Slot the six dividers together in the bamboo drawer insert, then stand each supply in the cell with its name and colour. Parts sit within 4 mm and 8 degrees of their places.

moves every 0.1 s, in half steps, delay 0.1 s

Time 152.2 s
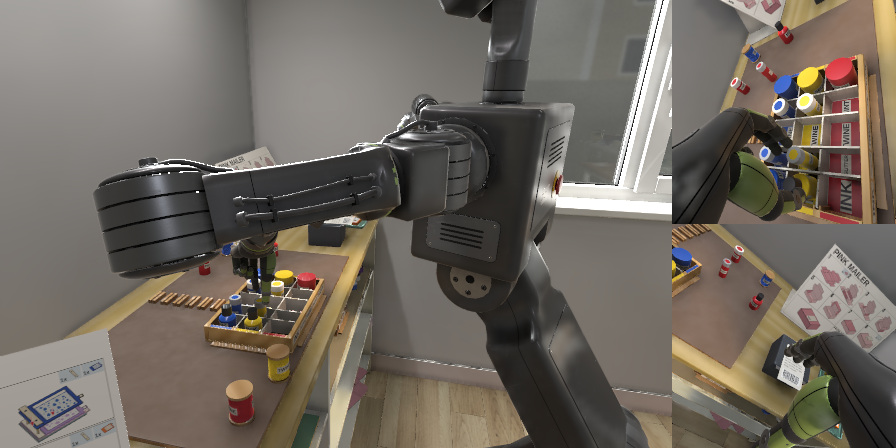C519 R534559532500600500402500522096t515488623i521606624m504606625r487607622l472604602e632527532 L464595425499600497533498406047t515484624i524422626m506422626r490460565l479460559e464525330

L525506430501536498500
L525506430501536498500
L525506430501538498500
L525508432501538498500
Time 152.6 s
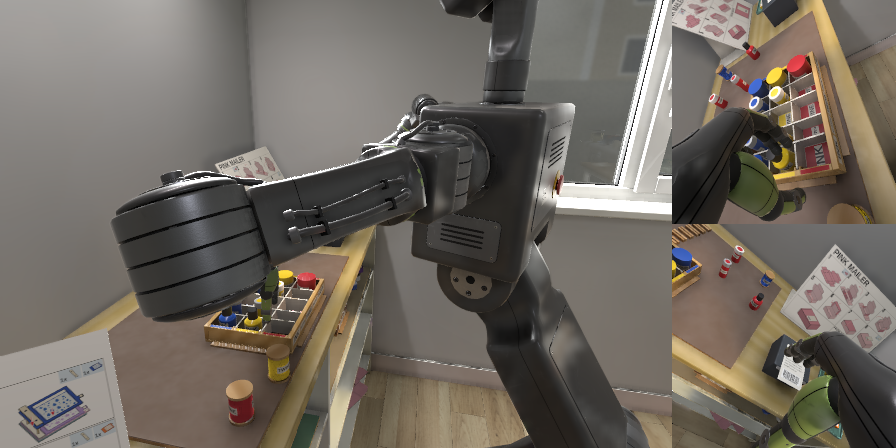C519 R534559532500600500402500522096t515488623i521606624m504606625r487607622l472604602e632527532 L470595408501600499504499400047t515484624i524422626m506422626r490459566l479460559e480525312

L523512438501534498500
L520516448501528498500
L513522466500520500500
L507524485
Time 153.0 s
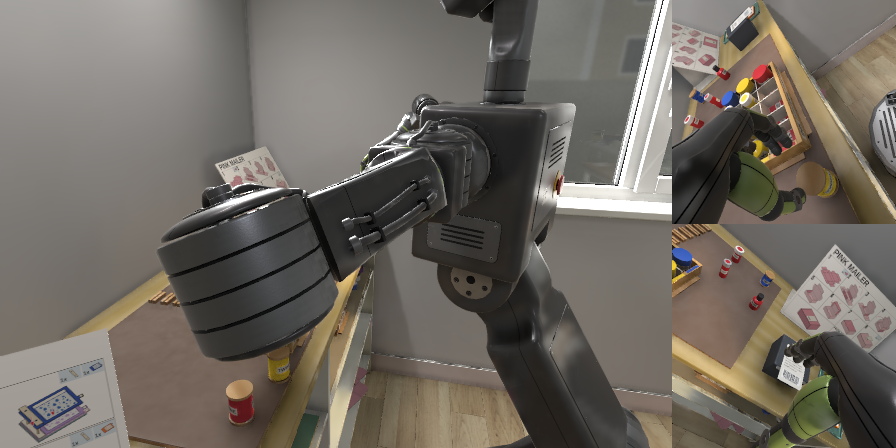C519 R534559532500600500402500522096t515488623i521606624m504606625r487607622l472604602e632527532 L475598396502600500482500402047t515484624i524422626m506422626r490459566l479460559e488525306

L503516497498504499500
L500506500
hold
hold
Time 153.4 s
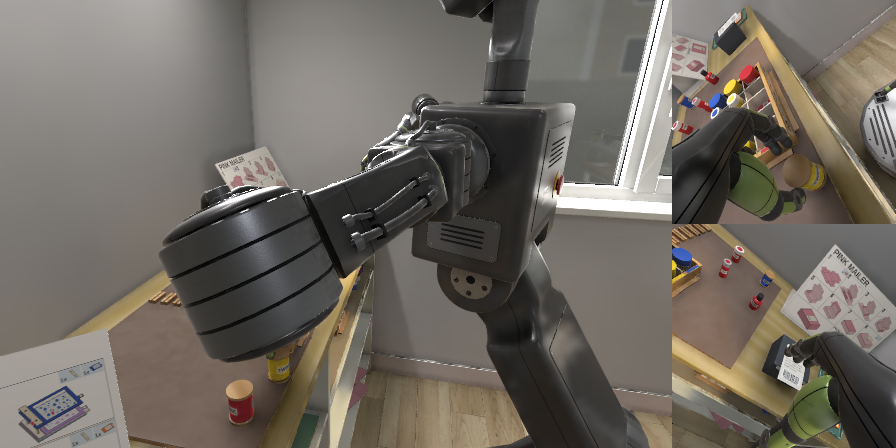C519 R534559532500600500402500522096t515488623i521606624m504606625r487607622l472604602e632527532 L475602395502600499479500402047t515484624i524422626m506422626r490459566l479460559e487525307

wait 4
L502498501
hold
hold
L500500500
L500504500
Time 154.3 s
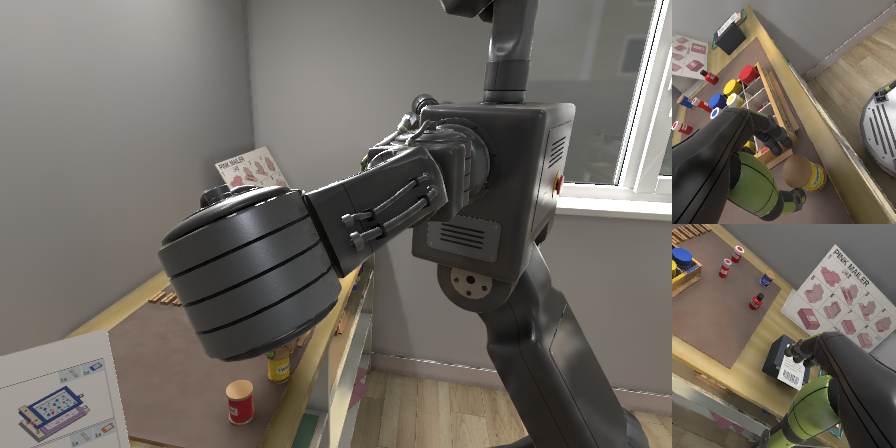C519 R534559532500600500402500522096t515488623i521606624m504606625r487607622l472604602e632527532 L475602395502600499479500402047t515484624i524422626m506422626r490459566l479460559e487525307

L500510500502498501500
L502518501
L502526501
L502524501t500494500i500506500m500506500
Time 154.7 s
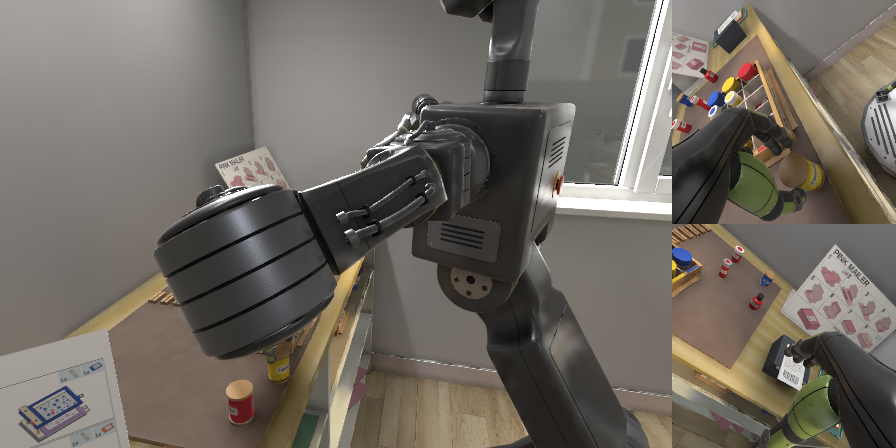C519 R534559532500600500402500522096t515488623i521606624m504606625r487607622l472604602e632527532 L475606395501600500480500402047t515484624i524422626m506422626r490459566l479460559e486525308

L501516498
L501508498i500506500m500506500
L500504500t500496500i500506500m500506500
L500502500t500496500i500506500m500506500
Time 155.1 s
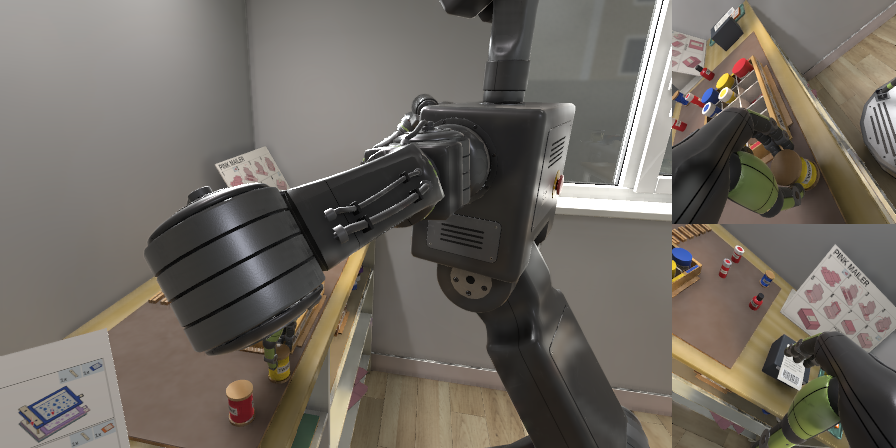C519 R534559532500600500402500522096t515488623i521606624m504606625r487607622l472604602e632527532 L475608395501600500480500402035t515479624i524429626m506429626r490459566l479460559e484525309

Lt500501500i499506500m500501500
Lt500497499i499502499m500502499
Lt501491498i499503499m500504498r500500498l500500499
Lt501485497i499504499m500506498r500500497l500500497
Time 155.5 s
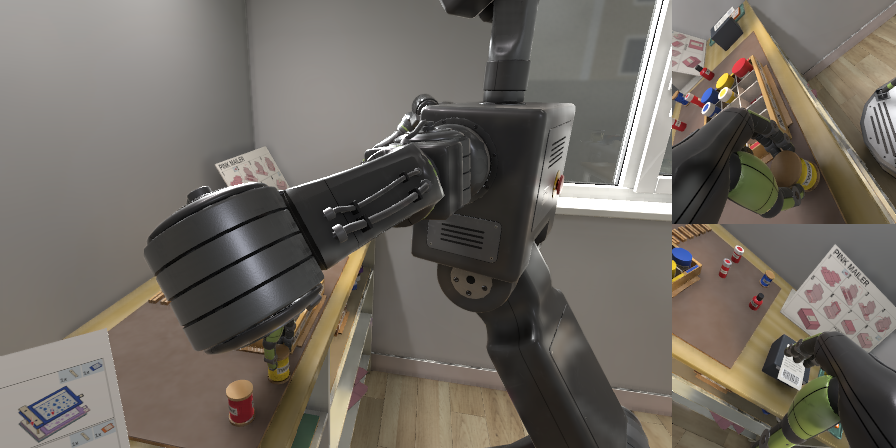C519 R534559532500600500402500522096t515488623i521606624m504606625r487607622l472604602e632527532 L475608395501600500480500402032t515478624i524432625m506431625r490459565l479460559e484525309

Li499506499m500506498l501500497
L500496500m500507498r500500497
L500484500i499507498r500500497l501499498
L502466501l500500498
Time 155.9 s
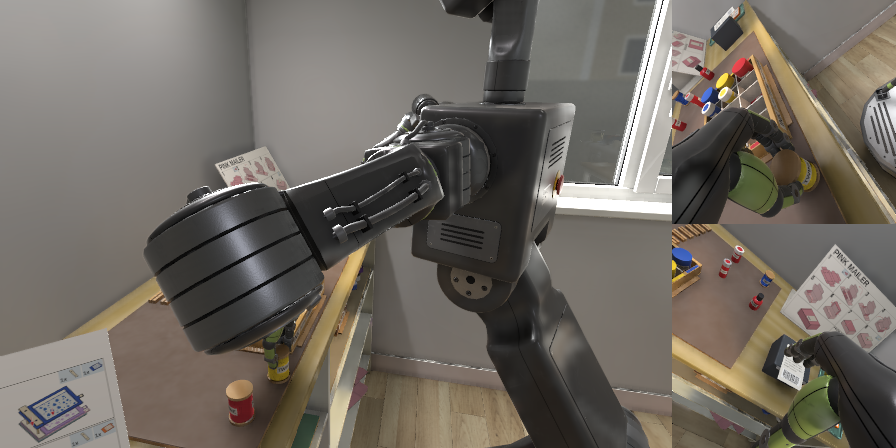C519 R534559532500600500402500522096t515488623i521606624m504606625r487607622l472604602e632527532 L475607395501600500480500402030t515477624i524432626m506432625r491460561l479460556e485525308

L501442504500496500500r500500497l500500498e527502484
L497424514500492500500l500500498e525508487
L494428532500484500500r499499497l500499498e500504500
L487442551500474500500
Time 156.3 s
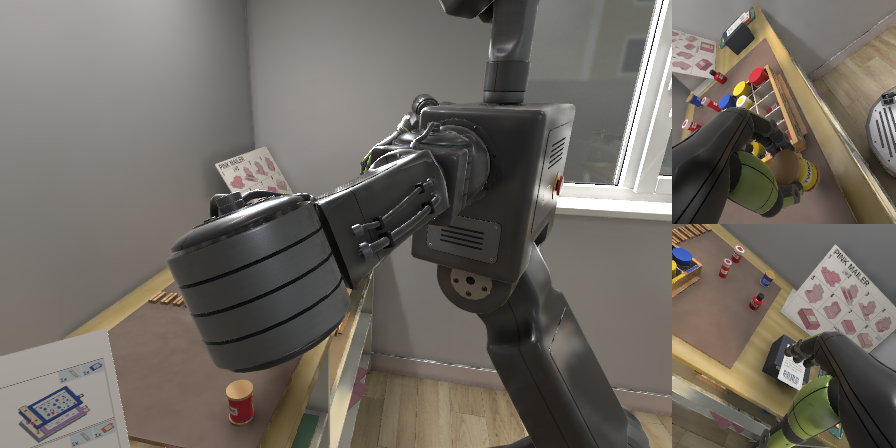C519 R535559532500600500402500522096t515488623i521606624m504606625r487607622l472604602e632527532 L474593399501600501486501401030t515477624i523432625m506432625r490459558l479460553e488525306

L484462562498468499500
L481474570500464500500i500506499r500499499l500499499
L482484572500462500500
L482492572501462498500
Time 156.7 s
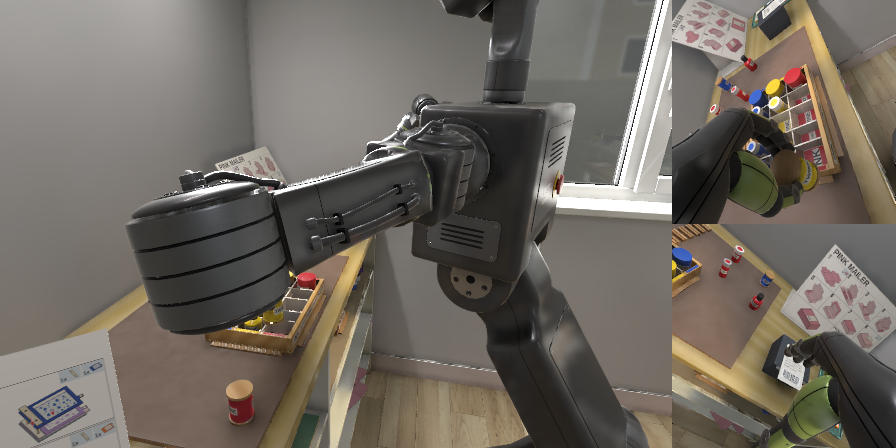C519 R534559532500600500402500522096t515488623i521606624m504606625r487607622l472604602e632527532 L470588413501600499512499401030t515477624i524432625m506432625r490458557l478458552e475524316

L484494573503462499500r500499499l500500499
L484494573502462501500
L483496570502462501500
L483496570502462501500
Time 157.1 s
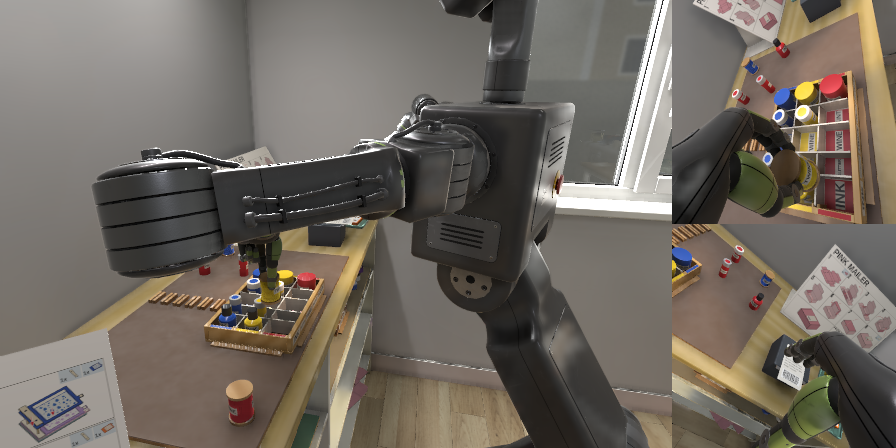C519 R534559532500600500402500522096t515488623i521606624m504606625r487607622l472604602e632527532 L466587429501600499539499408030t515477624i524432626m506432625r490457556l478458551e462523333

L484498568502462501500
L487506565500466500500e460502594
L490524547500474500500
L496540526500484500500
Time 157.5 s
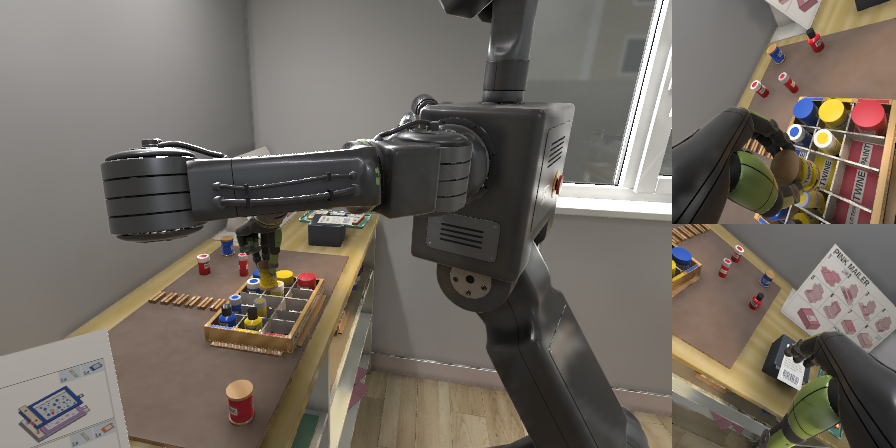C519 R534559532500600500402500522096t515488623i521606624m504606625r487607622l472604602e632527532 L463589443501600499559499420030t515477624i524432626m506432625r490457556l478458551e453524351

L497542508
L500536500
L501520496
L501506498502500501500
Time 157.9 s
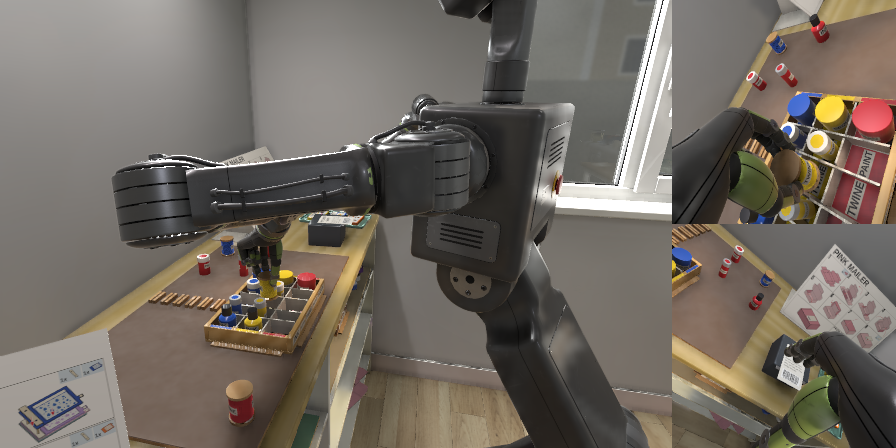C519 R534559532500600500402500522096t515488623i521606624m504606625r487607622l472604602e632527532 L462597444501600499562499421030t515477624i524432626m506432625r490457556l478458551e453529354

hold
hold
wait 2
L501498496
L502496494
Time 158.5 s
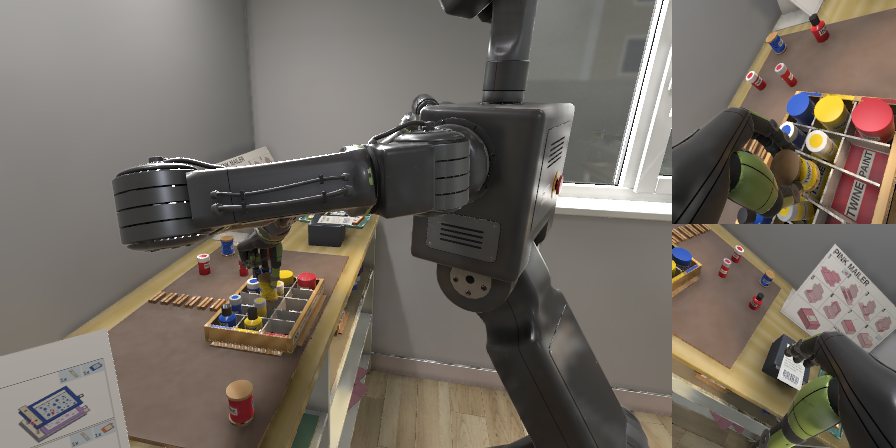C519 R534559532500600500402500522096t515488623i521606624m504606625r487607622l472604602e632527532 L462597444501600500562499421030t515477624i524432626m506432625r490457556l478458551e453529354

hold
hold
hold
L501506498501500503500
L501514498503500505500
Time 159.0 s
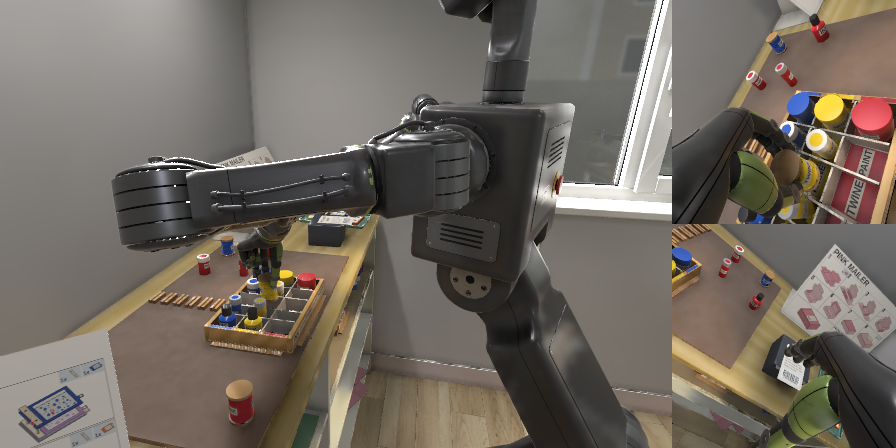C519 R534559532500600500402500522096t515488623i521606624m504606625r487607622l472604602e632527532 L462597444501600500562499421030t515477624i524432626m506432625r490457556l478458551e453529354

L503524499503500505500
L503532499
L501532498e500514506
L501528498e500512506
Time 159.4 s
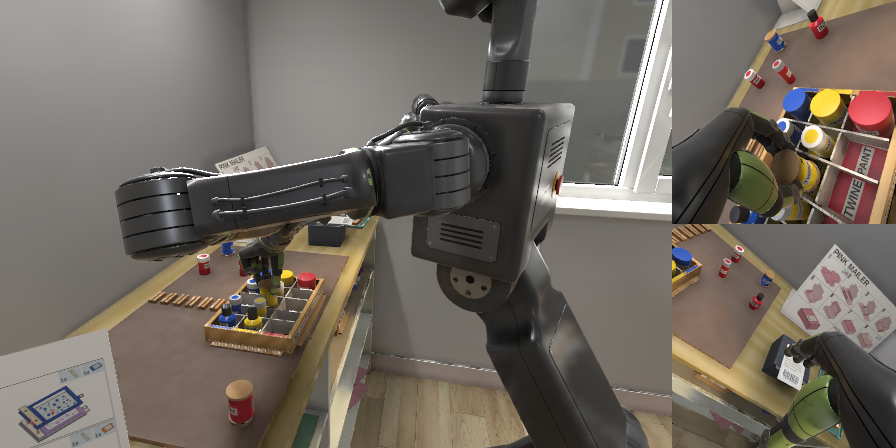C519 R534559532500600500402500522096t515488623i521606624m504606625r487607622l472604602e632527532 L463603444498600501562502421030t515477624i524432626m506432625r490457556l478458551e453533355

L501518498e501510504
L501512496t500491499i499505499m500505499e501508503
L501504498t500497500i500502500m500502500e499500502
L501502498t500501500i500499500m500499500
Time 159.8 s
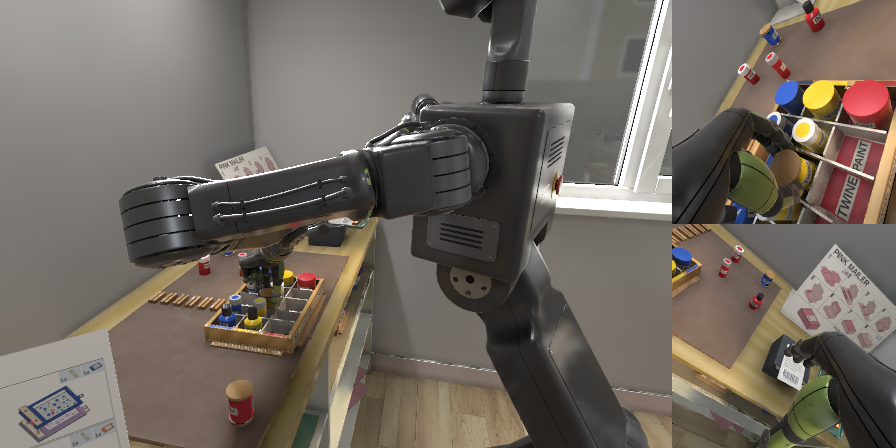C519 R534559532500600500402500522096t515488623i521606624m504606625r487607622l472604602e632527532 L462607443498600501562502421030t515477624i524432626m506431626r490457556l478458551e453534355

Lt500503500i500497500m500497500
L501500498t500505500i500495500m500495500
Lt500506500i500492500m500493500r500500503l501501504
Lt500502500i500495500r500501504l500501503
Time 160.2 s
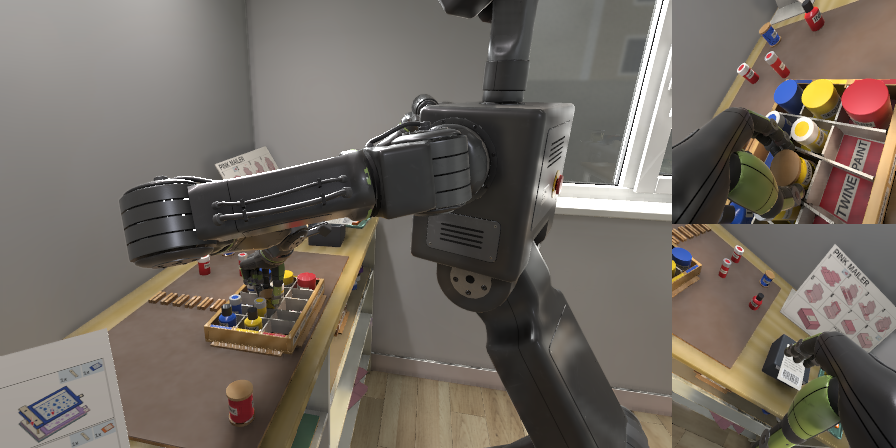C519 R534559532500600500402500522096t515488623i521606624m504606625r487607622l472604602e632527532 L462608444498600501562502421037t515480624i524429626m506428626r490457556l478458551e453534355

Lm500498500r500502507l501502506
L501492498i499500500r500501504l500501503
L501480498r500499503l500500503
L499462497m500500499r500500502l500500502
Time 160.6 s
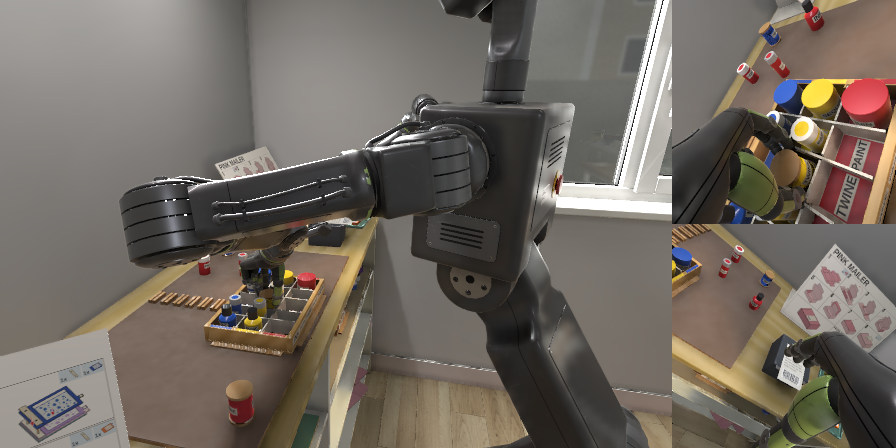C519 R534559532500600500402500522096t515488623i521606624m504606625r487607622l472604602e632527532 L462607444498600501562502421044t515482624i524424626m506424626r490459563l478461557e453534355

L495444496
L480440496499500497500
L461450496r500500502l501500501
L453466497499500496500r500500502
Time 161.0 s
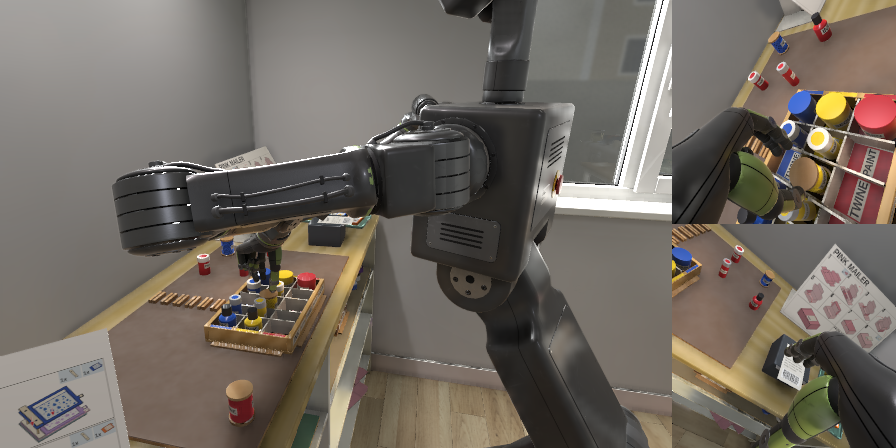C519 R534559532500600500402500522096t515488623i521606624m504606625r487607622l472604602e632527532 L459596443499600501562501421043t515482624i524424626m506424625r490459564l478461558e453527352

L461482497499500496500r500501501
L476490496499500497500
L491494497
hold
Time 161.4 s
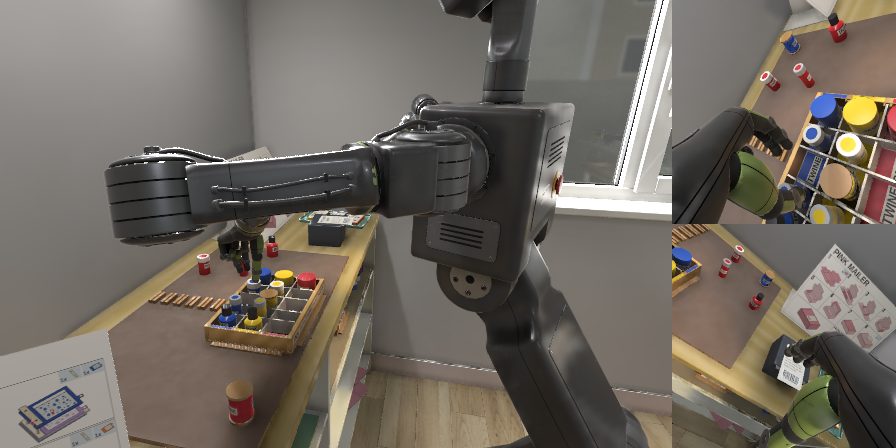C519 R534559532500600500402500522096t515488623i521606624m504606625r487607622l472604602e632527532 L452593443501600500562499421044t515482624i523424626m506424625r490460566l479461559e454525350

hold
hold
L501500498
L503502499
L503502499
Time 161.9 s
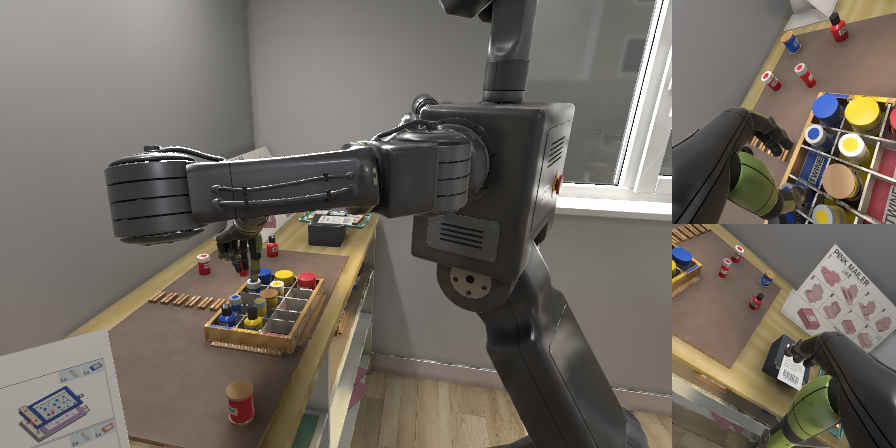C519 R534559532500600500402500522096t515488623i521606624m504606625r487607622l472604602e632527532 L452592443501600500562499422044t515482624i523424626m506424625r490460566l479461559e454525350

hold
hold
B500499500
B503494500
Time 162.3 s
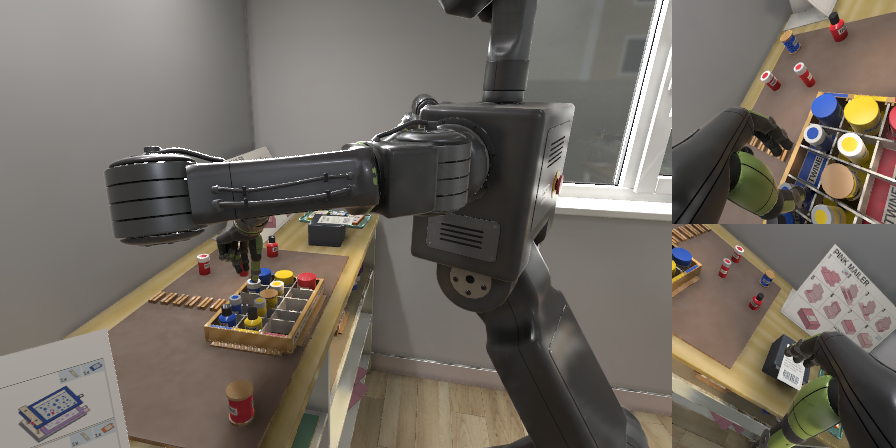C519 R534559532500600500402500522096t515488623i521606624m504606625r487607622l472604602e632527532 L452593443501600500562499421044t515482624i523424626m506424625r490460566l479461559e454526350

B508484500
B513472500
B518461500
B522452500
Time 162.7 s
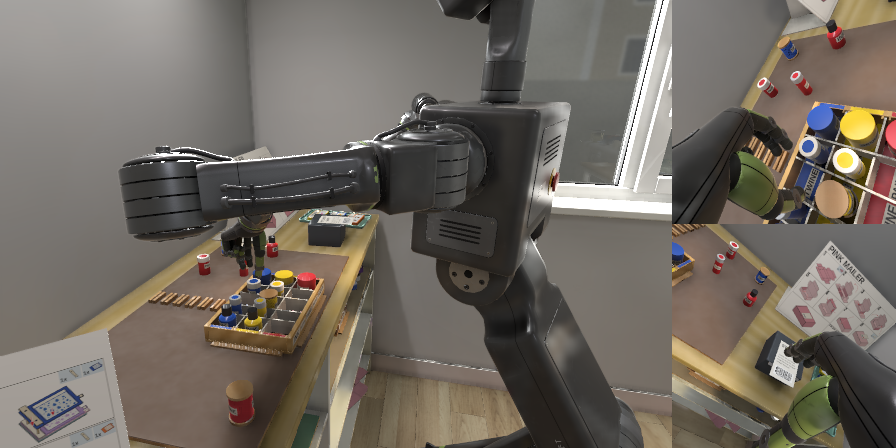C519 R536559543500600501402500522096t515488623i521606624m504606625r487607622l472604602e635527544 L455593454502600500562499421044t515482624i523424626m506424625r490460566l479461559e456526362

B524446500
B526443500
B526444500
B525446499
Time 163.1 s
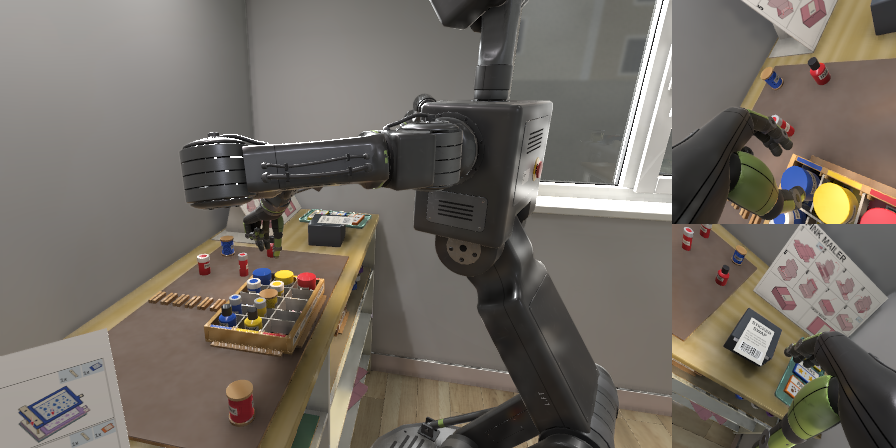C519 R542559570500600500402500522096t515488623i521606624m504606625r487607622l472604602e640527570 L460593481501600500562499421044t515482624i523424626m506424625r490460566l479461559e462526388

B522451499
B520457500
B515467500
B511477500
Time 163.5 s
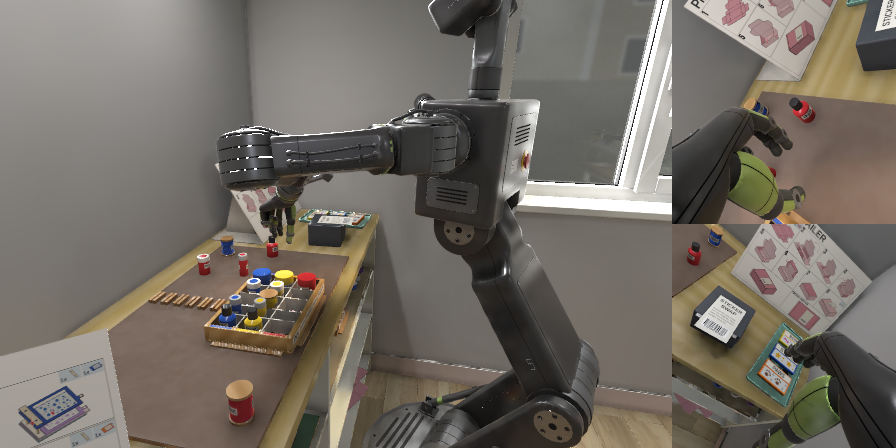C519 R547560591500600500403500522096t515488623i521606624m504606625r487607622l472604602e645527590 L465593502501600500562499421044t515482624i523424626m506424625r490460566l479461559e466526408

B505489500
hold
hold
hold
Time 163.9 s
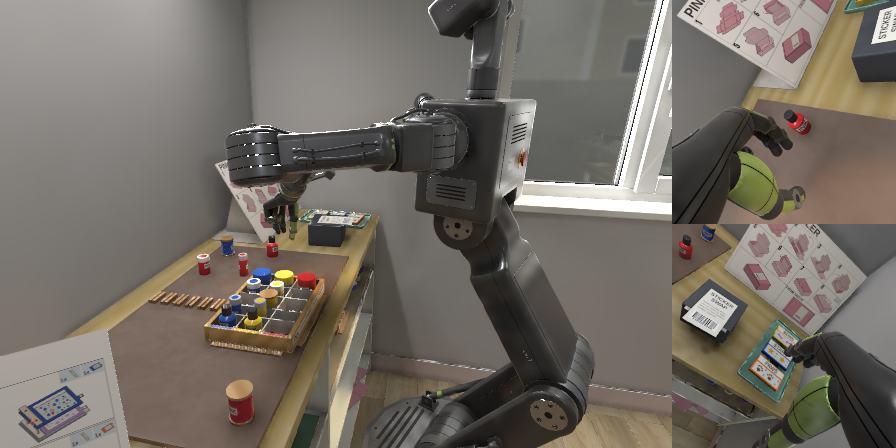C519 R547559593500600500402500522096t515488623i521606624m504606625r487607622l472604602e645527593 L465593504501600500562499421044t515482624i523424626m506424625r490460566l479461559e467526410

hold
hold
hold
hold
